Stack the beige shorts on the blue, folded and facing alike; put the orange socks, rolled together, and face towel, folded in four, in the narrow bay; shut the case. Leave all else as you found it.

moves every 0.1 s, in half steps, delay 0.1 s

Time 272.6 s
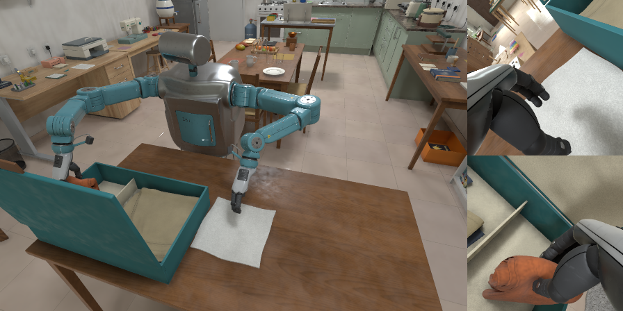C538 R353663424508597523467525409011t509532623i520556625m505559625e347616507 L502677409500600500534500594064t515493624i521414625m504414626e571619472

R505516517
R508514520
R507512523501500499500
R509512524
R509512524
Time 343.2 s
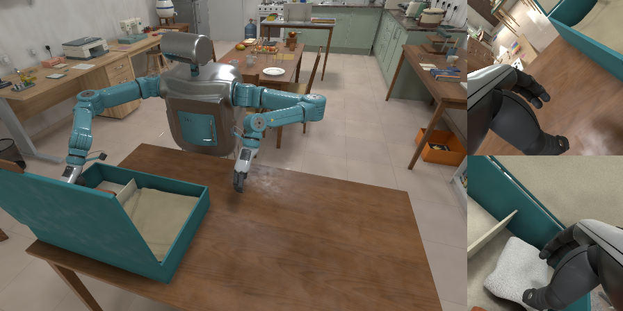C538 R351675417497599490467490406050t515515624i521579626m504579625e341623515 L504665421499600500533500594057t515489624i521417625m504417625e578620479

R504450507
R505452509501500501500
R504470504
R501488501
R500500500
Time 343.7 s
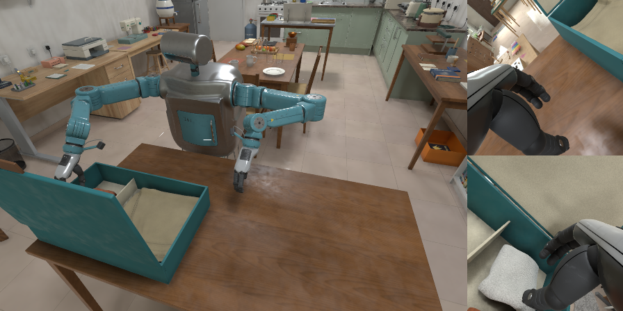C538 R352664418496600491467490406051t515514624i521580626m504580625e340619516 L504665422499600500533500594057t515489624i521417625m504417625e578620479

hold
hold
R512490495
R523482490501502499500e515482484
R528476486
R526476487501504499500
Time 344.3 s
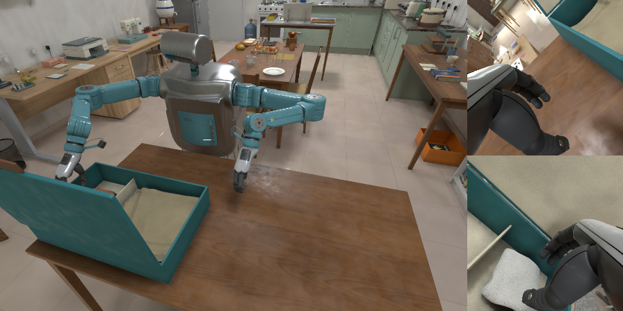C538 R355662417497600491466491406051t515514624i521580626m504580625e342617514 L504665421499600500533500594057t515489624i521417625m504417625e578620479

R527476489
R528474486
R529476487501502499500
R529476487501504499500
R528476486
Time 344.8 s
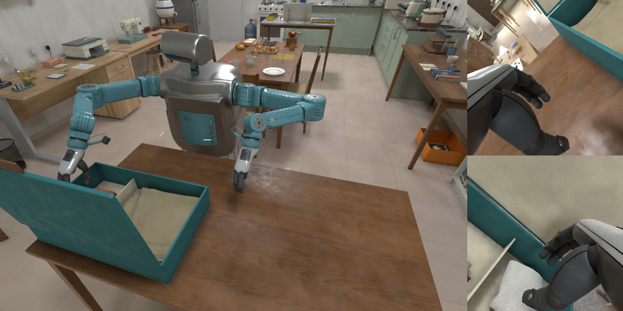C538 R363656414498600493463492407051t515514624i521580626m504580625e346614509 L504665421499600500533500594057t515489624i521417625m504417625e578620479

R526476487501502501500
R517486492
hold
hold
hold
R483516499499500499500
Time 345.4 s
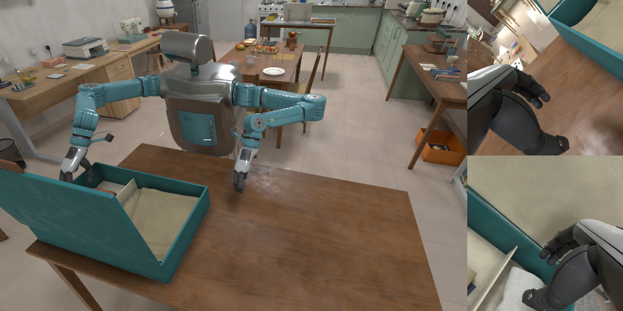C538 R367652411497600493462493408051t515514624i521580626m504580625e351611506 L504665421499600500533500594057t515489624i521417625m504417625e578620479

R468532497497498500500i500499500m500499500
R459542494496498501500
R462540494496498501500t500501500
R468538494496498501500
R469538496496496501500
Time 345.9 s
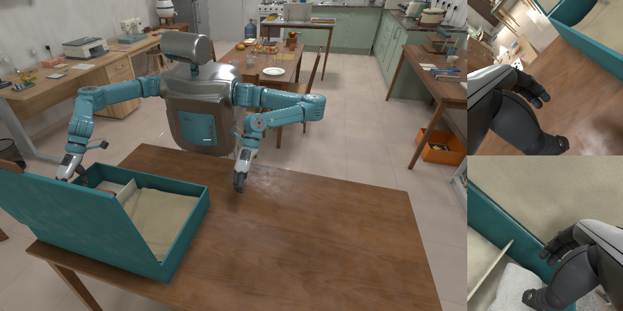C538 R360659410497600491463491407050t515514624i521579626m504579625e348616507 L504665421499600500533500594057t515489624i521417625m504417625e578620479

R471538494i500499500m500499500e493516507
R473538494496498501500m500499500e494514503
R478536493496498501500t501505500i500497500m500499500
R482538495496496501500t501500500i500499500
R483538494499498501500t500501500
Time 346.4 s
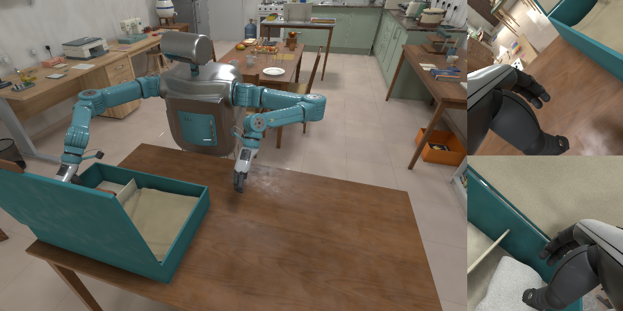C538 R352669409496599488466487407048t515516624i521578626m504578625e346621509 L504665421499600500533500594057t515489624i521417625m504417625e578620479

R485536492t500499500
R488534492
R489534494
R490536495501500499500
R492534494
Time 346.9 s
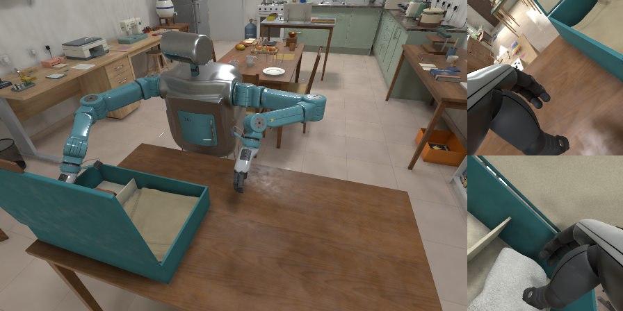C538 R348679407496599487467486407047t515516624i521577626m504578625e347626508 L504665421499600500533500594057t515489624i521417625m504417625e578620479

R493534493
R495530494
R497520497
hold
R500500500
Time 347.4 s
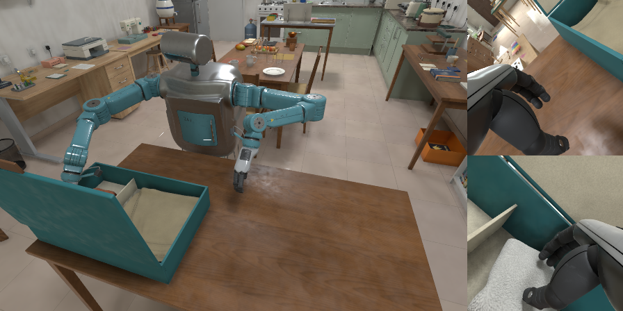C538 R347687406497599488467487407047t515516624i521577626m504578625e349631506 L504665421499600500533500594057t515489624i521417625m504417625e578620479

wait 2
R500502500
R500506500
R500510500
R500512500
R500512500
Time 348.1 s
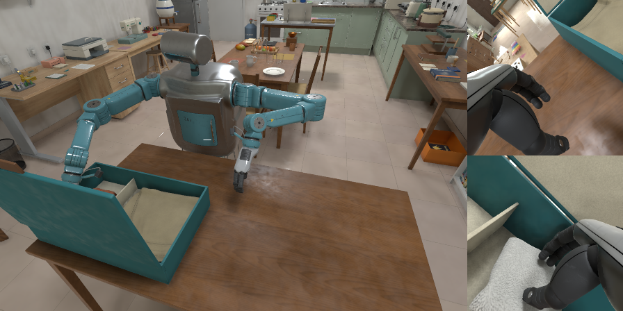C538 R347688406497599488467487407047t515516624i521577626m504578625e349631506 L504665421499600500533500594057t515489624i521417625m504417625e578620479

R500512500
R500512500
R500512500
R500512500
R500512500
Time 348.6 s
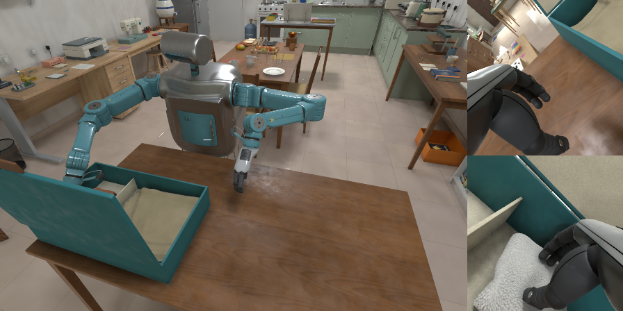C538 R347691406496599488467487407047t515516624i521577626m504578625e350633506 L504665421499600500533500594057t515489624i521417625m504417625e578620479

R500512500
R500512500
R500514500
R500516500e504500496
R500498500e500498500
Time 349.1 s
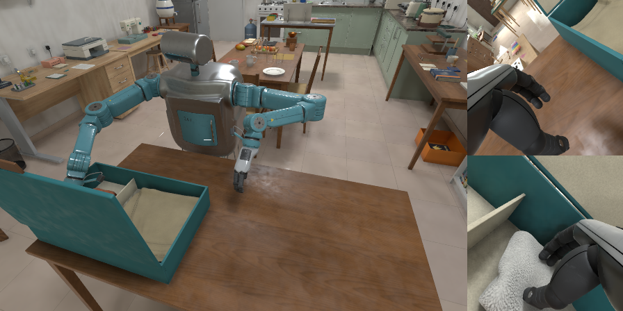C538 R347693406497599487467487407046t515517624i521577626m504578625e350634506 L504665422499600500533500594057t515489624i521417625m504417625e578620479

Rt499498500i500501500
hold
hold
hold
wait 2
R500504500503500500500
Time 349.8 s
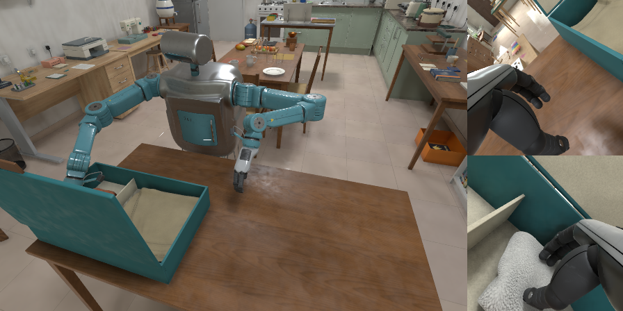C538 R347692406497599488467487407047t515516624i521578625m504578625e350634506 L504665422499600500533500594057t515489624i521417625m504417625e578620479

R500504500504500499500t500499500
R500504500507500499500
R500504500509500498500t500498500
R499504499509500498500
R499506499509500498500m499499500
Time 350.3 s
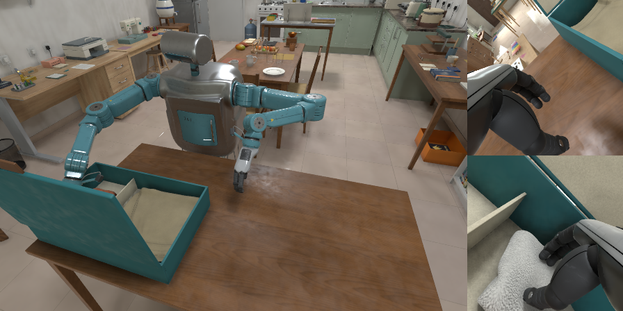C538 R347693406498600492466492406047t515516624i521578625m504578625e352634504 L504665422499600500533500594057t515489624i521417625m504417625e578620479

R500506500509500498500
R500506500507500499500
R499506499507500499500t501498501
R499506499509500498500
R499508499509500498500i501501500m500500501
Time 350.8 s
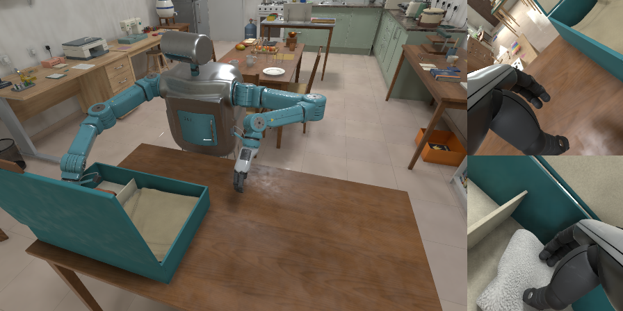C538 R347693405500600498466498406047t515515625i521577625m504577625e355634501 L504665422499600500533500594057t515489624i521417625m504417625e578620479

R500508500509500498500t500499500
R501500501500500500500
R500500503m501500500
Rt500500499
hold
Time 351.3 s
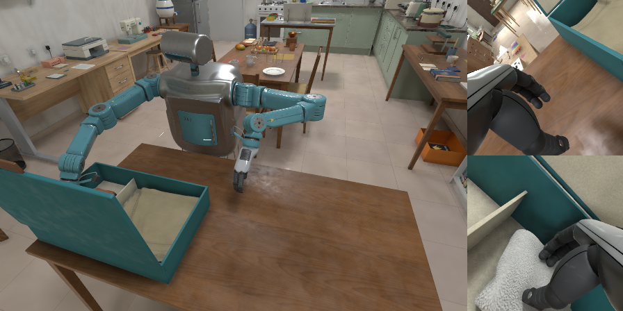C538 R347692405500600500466500406048t515515625i521578625m504577626e357633500 L504665422499600500534500594057t515489624i521417625m504417625e578620479

Rm500501500
hold
R500500503t500501501i500501500
R500488503500498500500
R501480504497498503500
R500476506494500503500
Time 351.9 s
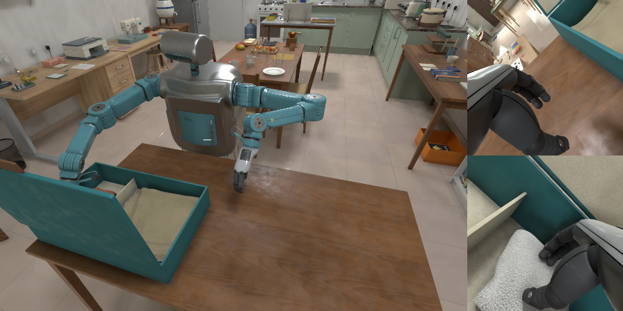C538 R347691406500600500467500406048t515516625i522578625m504578625e356633501 L504665421499600500533500594057t515489624i521417625m504417625e578620479

R501476507494500503500
R500480508496500501500i499499500
R501484510494500503500
R502488511491500502500
R502490514491500502500
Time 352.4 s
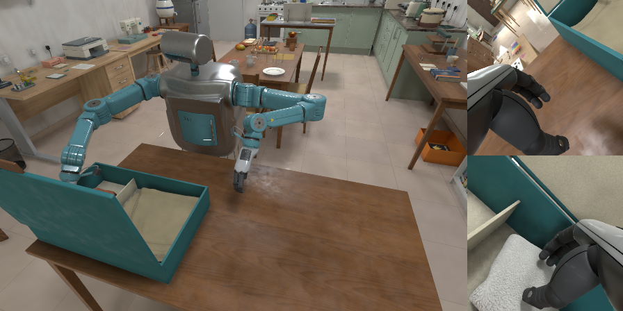C538 R347686408497600494467493406047t515516625i521578625m504578626e350630505 L504665421499600500533500594057t515489624i521417625m504417625e578620479

R503490519491500502500
R505492523491500502500
R506494527491500502500
R507496531491500502500
R508496533491498502500e473494533
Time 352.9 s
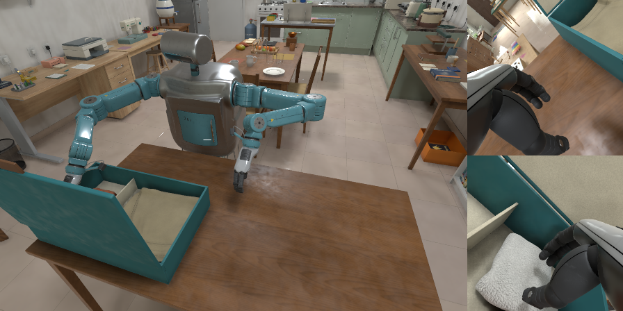C538 R348683413495599486467485407047t515516625i521578625m504578626e343630513 L504665421499600500533500594057t515489624i521417625m504417625e578620479

R507496529493498501500
R505498514496500501500
R501502504
hold
hold
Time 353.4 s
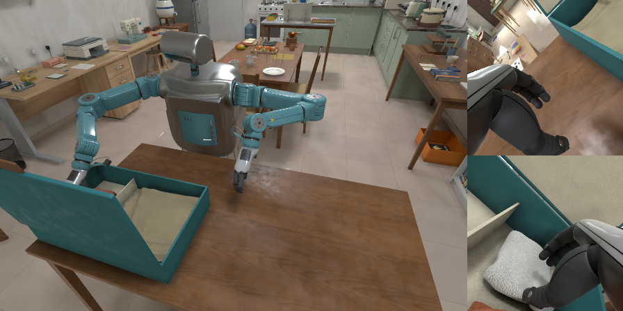C538 R349683417493598481468480408047t515516625i521578625m504578626e339629518 L504665421499600500533500594057t515489624i521417625m504417625e578620479

hold
R497500500 B500500501
R494500503 B499499503
R490500507500502500500 B499499506
R485500511500504500500 B499498508
R481500512500506500500 B498498510
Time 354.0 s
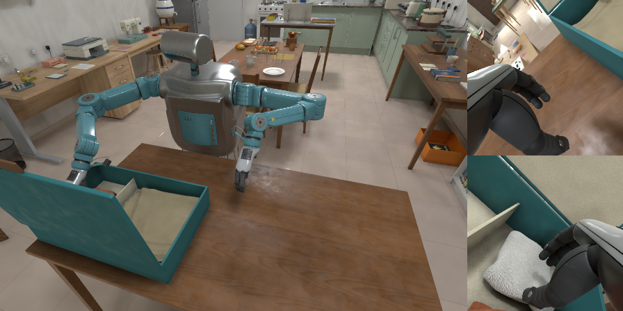C538 R349683417493598481468480407047t515516625i521578625m504578626e338629518 L506665422499600500532500595057t515489624i521417625m504417625e578620480

R478500514500506500500 B497497512
R475500517500506500500 B497497514
R471500518500506500500 B497496516
R468502521500508500500 B497496518
R465500524500508500500 B497495519
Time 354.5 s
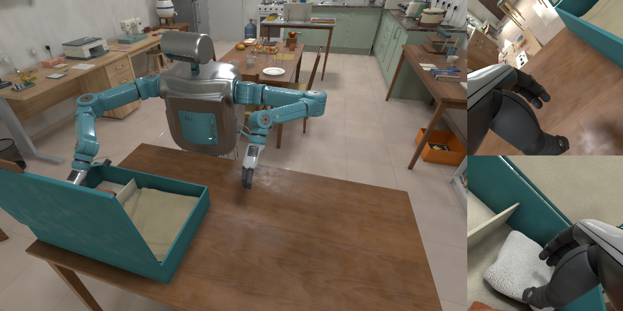C538 R349683417493598481468480407047t515516625i521578625m504578626e337629518 L512665427499600500527500596057t515489624i521417625m504417625e581620488

R463500525503508500500 B496495520
R461500525503508500500 B496495521
R461500525500510500500 B496495523
R459500526500510500500e483492526 B496495523
R458502528500510500500 B496495523
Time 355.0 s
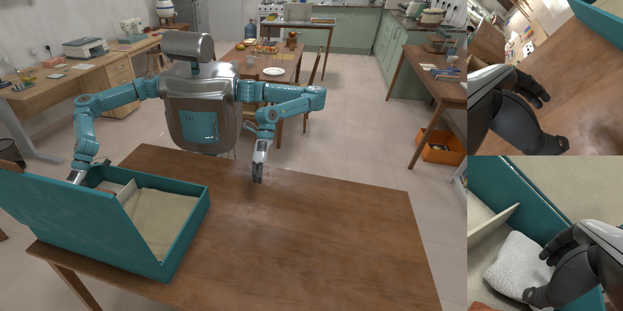C538 R349683417493598482468481407047t515516625i521578625m504578626e335629517 L521665434499600500519500598057t515489624i521417625m504417625e585620500

R458500528500510500500 B495495523
R460500528500510500500 B495495523
R460498528500510500500 B496495523
R461500525500510500500 B496495522
R462502524500508500500 B496495521
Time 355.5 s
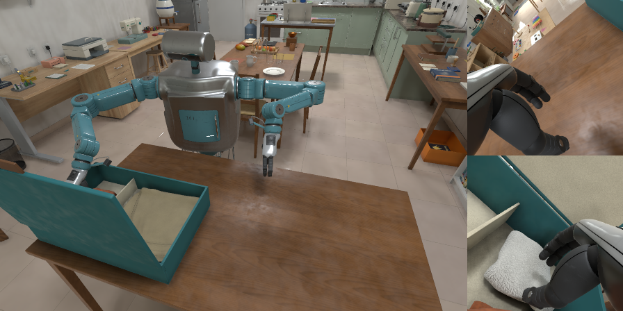C538 R350683417493598482468481407047t515516625i521578625m504578626e332628516 L530665442499600500510500599057t515489624i521417625m504417625e588620514

R465500524500508500500 B496495520
R466500522500508500500 B497495519
R469500520500508500500 B497496517
R472502517500506500500 B497497515
R477500516500506500500 B497497514
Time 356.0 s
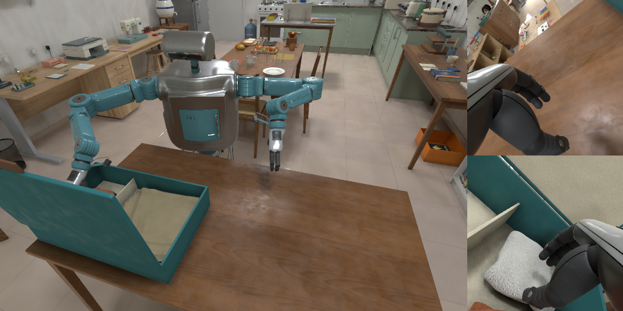C538 R350683417493598481468480407047t515516625i521578625m504578626e330628515 L537665450499600500503500600057t515489624i521417625m504417625e589620526

R480500513 B498497512
R482500510501504501500 B498498509
R487500506 B499498507
R493498504500502500500 B499499505
R494500503
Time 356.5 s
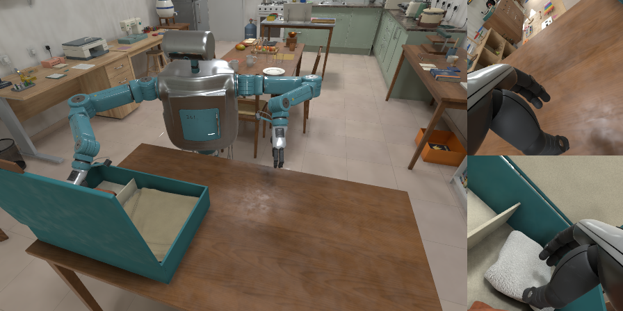C538 R350683417493598482468481407047t515516625i521578625m504578626e330628514 L540665454499600500499500600057t515489624i521417625m504417625e590620533

hold
hold
hold
R500504500
R500508500
R500510500
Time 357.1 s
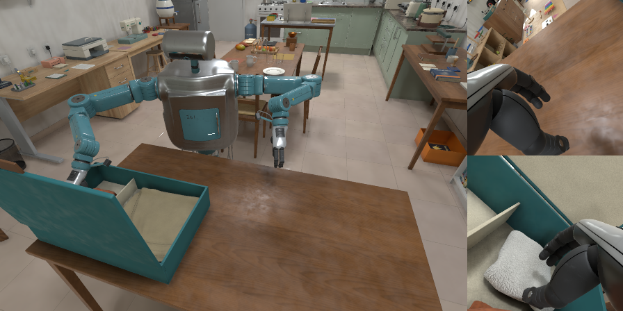C538 R350683417493598482468481407047t515516625i521578625m504578626e330628515 L540665454499600500499500600057t515489624i521417625m504417625e590620533

R500512500
R500512500
R500512500
R500512500497500500500
R500512500
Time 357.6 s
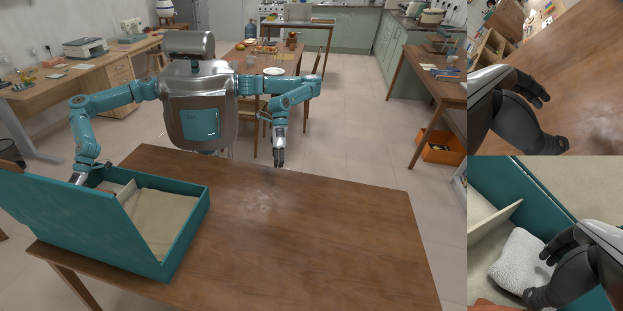C538 R350686417493598482468481407047t515516625i521578625m504578626e330629514 L540665454499600500499500600057t515489624i521417625m504417625e590620533

R499512501
R499512501500502500500
R500512500
R501512499
R500512500499500501500
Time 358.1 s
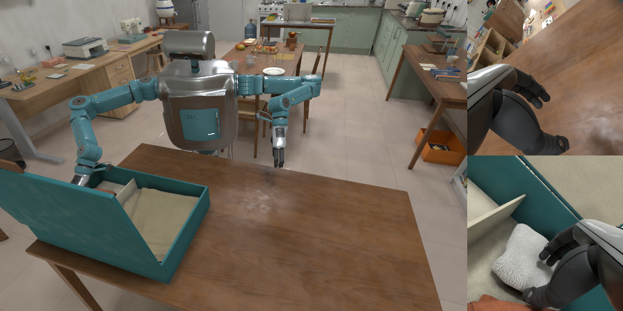C538 R349689417493598481467480408047t515516625i521578625m504578626e330630514 L540665454499600500499500600057t515489624i521417625m504417625e590620533

R500512500
R500512500497500500500
R500512500497500500500
R500512500
R500512500499500501500
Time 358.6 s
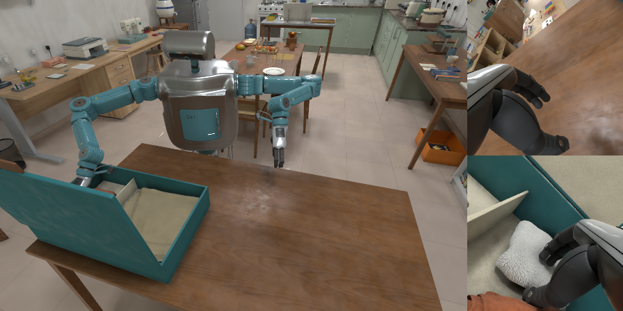C538 R349692417493597479467478408047t515516625i521578625m504578626e330632514 L540665454499600500499500600057t515489624i521417625m504417625e590620533

R500510500497500503500
R500508500
hold
Ri501500500
Rm500499499
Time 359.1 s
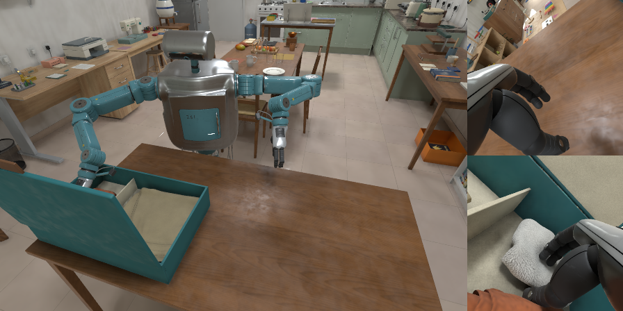C538 R349694417491597477468476409047t515516625i521578625m504578625e330633514 L540665454499600500499500600057t515489624i521417625m504417625e590620533

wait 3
Rm499500501
hold
Rt500502499i500498500m500498500
R500500497497500500500t500504499m500499500
R500500497494500500500t500502500i500499500m500498500
R500502497493500501500t500502500i500498500m500499500
R499502496493500501500t500511498i499493499m500496499
R499502496494500503500t501520495i499487497m500493498
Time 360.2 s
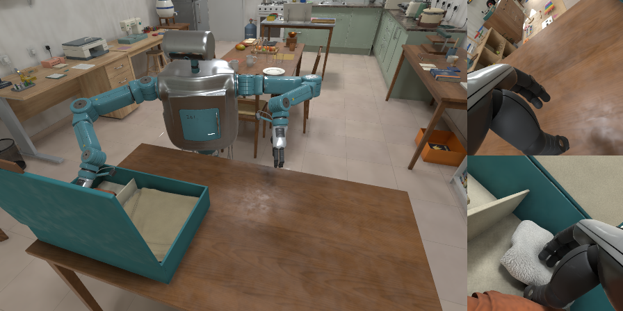C538 R349694417491596474467473409042t516519624i521576625m504576625e330633514 L540665454499600500499500600057t515489624i521417625m504417625e590620533

R500500497494500503500t501522494i499485497m500492498
R501500499491500502500t501516496i500488498m500493499
R500500500491500502500t501511497i500490498m500494499
R499502501494500503500t501510498i500490498m500494500
R499502501494500503500t501510497i500490498
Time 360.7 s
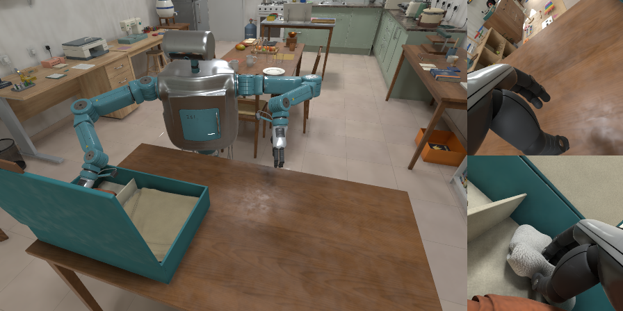C538 R349694416489594468468466411014t516537621i521565624m504567623e330635515 L540665454499600500499500600057t515489624i521417625m504417625e590620533

R500502500493500501500t502511497i500490498m500495500
R500502500493500501500i500492498m500495499
R500502500493500504500
R500502500493500504500t501510497i500492498m501495499
R500504500493500501500t501512496i499491498m501494499
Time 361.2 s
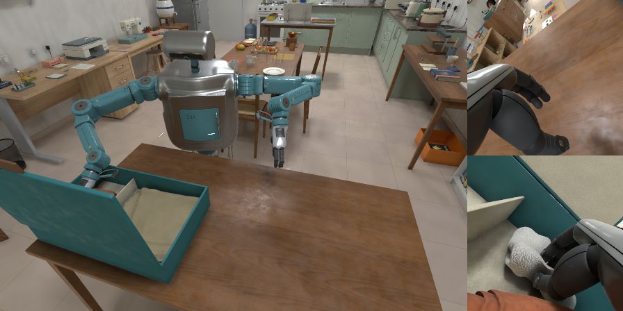C538 R349694416487592462469460414008t516539621i521560624m504563624e330636516 L540665454499600500499500600057t515489624i521417625m504417625e590620533

R499502501493500501500t501513495i499490497
R499502501493500501500t501515495i499489496m500493498
R501504501494500503500i500488496
R501502501496500501500t502515494
R500502500t502514494m500493497
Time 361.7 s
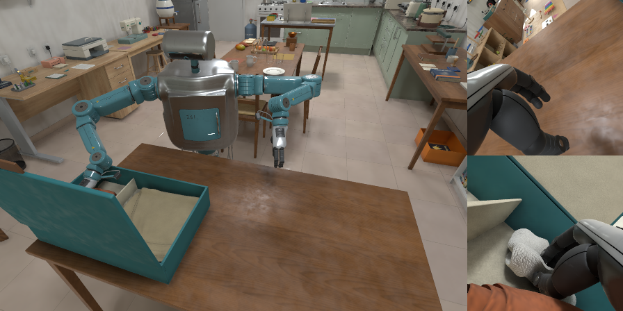C538 R349694416485589457470454416007t516540622i521560624m504562625e330637517 L540665454499600500499500600057t515489624i521417625m504417625e590620533

Rt501512496i499489497m500493498
Rt501514495i499488496
Rt501516494i499487495m500492497
Rt502517493i499487495m500492497
R500502500i499486495
hold
Rm501492497
Rt502517493
Rm501491497
hold
Rt502518493
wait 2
R499488496503500500500i500486495
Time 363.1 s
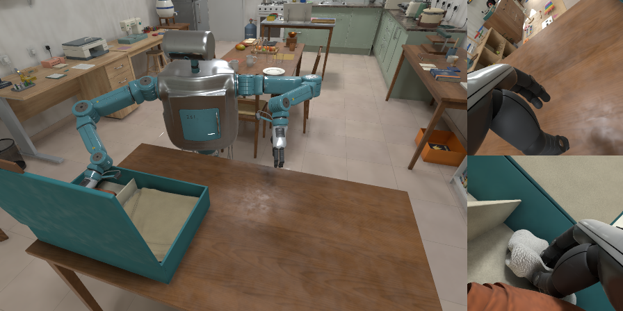C538 R349694416485588456470453417006t516539623i521559625m504561626e329637517 L540665454499600500499500600057t515489624i521417625m504417625e590620533

R497474494507500499500
R497464494510500499500
R497464494511500498500i499485494
R499464493510500496500t501519492e499474496
R497464494509500498500m500492496
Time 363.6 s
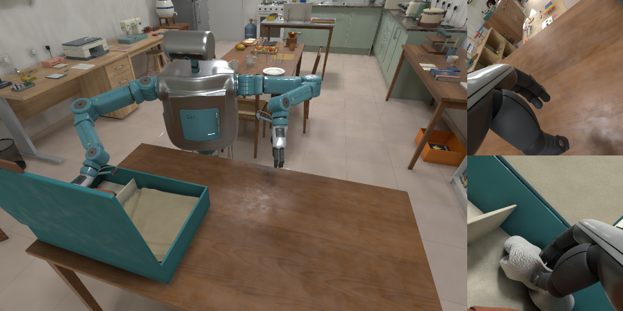C538 R349688415486591461470459414006t516539623i522559625m504560625e329634517 L540665454499600500499500600057t515489624i521417625m504417625e590620533

R499462496509500498500
R500462497510500496500
R500460497513500496500
R499460499514500495500
R501456499514500495500
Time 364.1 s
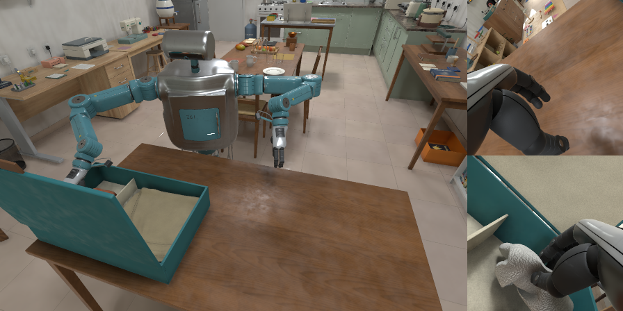C538 R348678414489595470468468411005t516539623i522558625m504560625e329629516 L540665454499600500499500600057t515489624i521417625m504417625e590620533

R501456499516500497500
R501456499517500495500
R501458499516500494500
R503462500516500494500
R503468500517500495500
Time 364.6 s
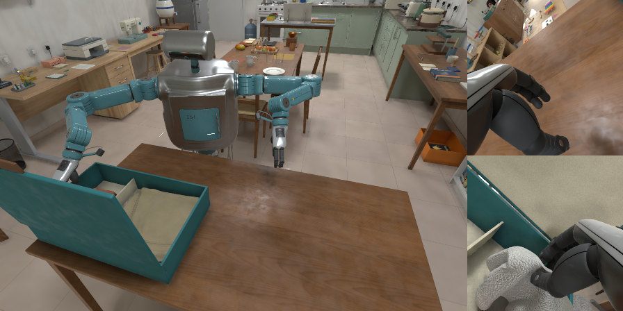C538 R349667414494598483467482407005t516539623i522558625m504560625e330624513 L540665454499600500499500600057t515489624i521417625m504417625e590620533

R501472504516500497500
R504476510517500495500
R508478517516500494500
R512478525516500494500
R511482530517500495500e501480499
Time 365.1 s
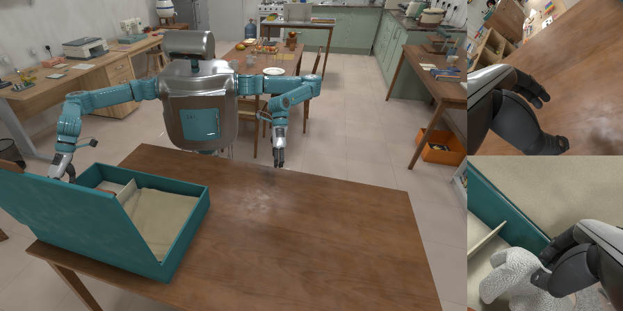C538 R350660417499600498467498406005t516538623i522558625m504559625e333621509 L540665454499600500499500600057t515489624i521417625m504417625e590620533

R511484533519500494500i498487495
R513488532519500494500
R513492532517500495500
R513496532514500495500
R511500530512500495500
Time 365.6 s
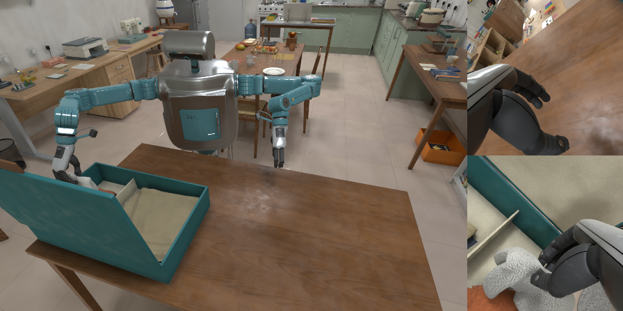C538 R354657426504599513467514407005t516538623i521557625m504559624e333617509 L540665454499600500499500600057t515489624i521417625m504417625e590620533

R510502532510500496500
R510502532511500498500
R511500530511500498500
R513500532512500495500
R511502533512500495500
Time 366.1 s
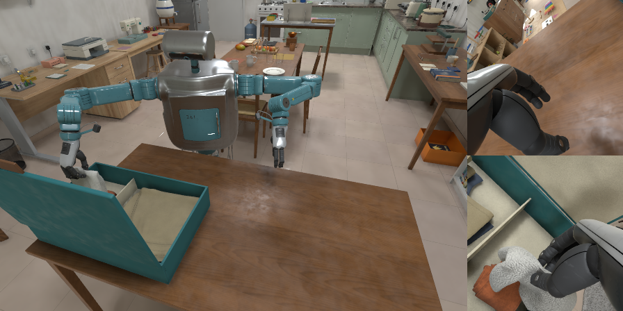C538 R357657434507597523468524408005t516538623i521557625m504559624e331617511 L540665454499600500499500600057t515489624i521417625m504417625e590620533

R510504532510500496500
R508502520
R504500507
hold
hold
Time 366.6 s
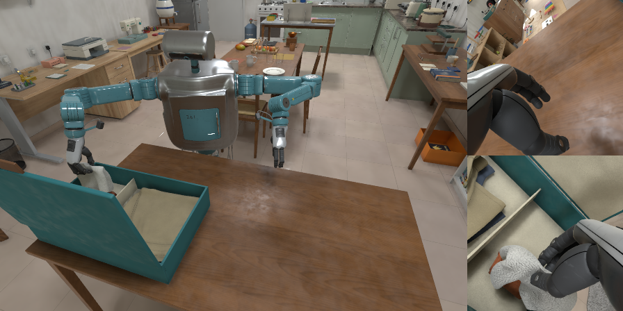C538 R359657441510595529468530410005t516538624i521557625m504559624e330617513 L540665454499600500499500600057t515489624i521417625m504417625e590620533

hold
hold
hold
hold
hold
